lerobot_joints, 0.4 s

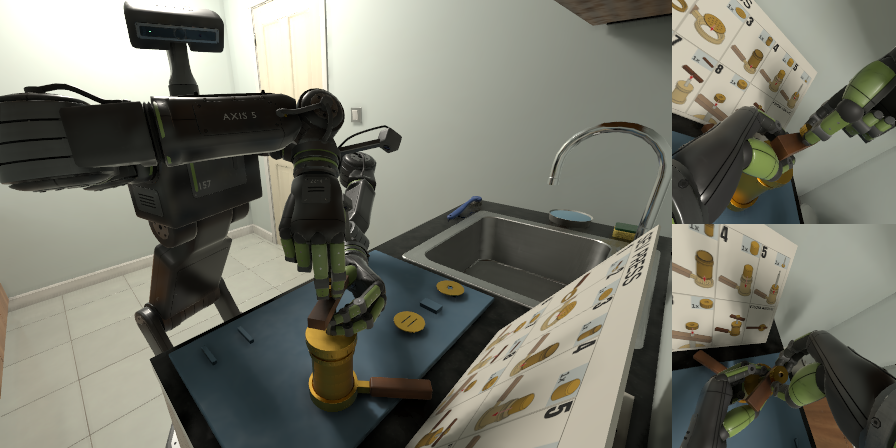R joints 103 30 -95 92 68 -108 113, 549 -199 199, -1 0 -100, 53 -85 0, 20, tips 16 29 124, 24 64 125, 7 63 124, -10 43 56, -22 42 51. L joints 75 11 -100 77 -46 -15 -149, 554 -202 142, -8 -99 -15, -100 8 -1, 5, tips 14 -34 124, 23 -54 124, 6 -55 125, -11 -43 56, -22 -41 51. Torso joints 475. Base. Camera 743 -488 420, -49 79 -37, 85 52 -3
{"right_j1.pos": 103.4, "right_j2.pos": 30.4, "right_j3.pos": -95.4, "right_j4.pos": 91.5, "right_j5.pos": 67.8, "right_j6.pos": -107.9, "right_j7.pos": 112.5, "right_grip.pos": 20, "right_thumb_x.pos": 15.6, "right_thumb_y.pos": 29.2, "right_thumb_z.pos": 124.2, "right_index_x.pos": 24.0, "right_index_y.pos": 64.0, "right_index_z.pos": 124.7, "right_middle_x.pos": 6.6, "right_middle_y.pos": 63.4, "right_middle_z.pos": 124.0, "right_ring_x.pos": -9.8, "right_ring_y.pos": 42.9, "right_ring_z.pos": 55.5, "right_little_x.pos": -21.9, "right_little_y.pos": 42.1, "right_little_z.pos": 50.8, "left_j1.pos": 75.0, "left_j2.pos": 10.7, "left_j3.pos": -99.6, "left_j4.pos": 77.3, "left_j5.pos": -46.3, "left_j6.pos": -14.7, "left_j7.pos": -149.4, "left_grip.pos": 6, "left_thumb_x.pos": 14.5, "left_thumb_y.pos": -34.0, "left_thumb_z.pos": 123.9, "left_index_x.pos": 22.8, "left_index_y.pos": -53.7, "left_index_z.pos": 124.1, "left_middle_x.pos": 5.6, "left_middle_y.pos": -55.0, "left_middle_z.pos": 124.6, "left_ring_x.pos": -10.6, "left_ring_y.pos": -43.2, "left_ring_z.pos": 56.2, "left_little_x.pos": -21.8, "left_little_y.pos": -41.4, "left_little_z.pos": 51.1, "t1.pos": 475.1, "forward.pos": 0.0, "left.pos": 0.0, "turn_left.pos": 0.0}

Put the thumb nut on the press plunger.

{"right_j1.pos": 104.5, "right_j2.pos": 30.2, "right_j3.pos": -96.8, "right_j4.pos": 91.5, "right_j5.pos": 69.0, "right_j6.pos": -107.3, "right_j7.pos": 112.7, "right_grip.pos": 25, "right_thumb_x.pos": 15.8, "right_thumb_y.pos": 25.7, "right_thumb_z.pos": 124.4, "right_index_x.pos": 23.6, "right_index_y.pos": 67.6, "right_index_z.pos": 124.9, "right_middle_x.pos": 7.1, "right_middle_y.pos": 67.5, "right_middle_z.pos": 124.2, "right_ring_x.pos": -9.9, "right_ring_y.pos": 43.1, "right_ring_z.pos": 55.2, "right_little_x.pos": -21.6, "right_little_y.pos": 42.1, "right_little_z.pos": 50.9, "left_j1.pos": 74.8, "left_j2.pos": 10.5, "left_j3.pos": -99.5, "left_j4.pos": 77.3, "left_j5.pos": -46.2, "left_j6.pos": -15.0, "left_j7.pos": -149.3, "left_grip.pos": 0, "left_thumb_x.pos": 15.6, "left_thumb_y.pos": -54.3, "left_thumb_z.pos": 117.0, "left_index_x.pos": 21.7, "left_index_y.pos": -47.8, "left_index_z.pos": 121.5, "left_middle_x.pos": 5.2, "left_middle_y.pos": -46.2, "left_middle_z.pos": 119.8, "left_ring_x.pos": -10.7, "left_ring_y.pos": -42.8, "left_ring_z.pos": 55.6, "left_little_x.pos": -21.3, "left_little_y.pos": -41.5, "left_little_z.pos": 51.2, "t1.pos": 475.1, "forward.pos": 0.1, "left.pos": -0.1, "turn_left.pos": 0.0}
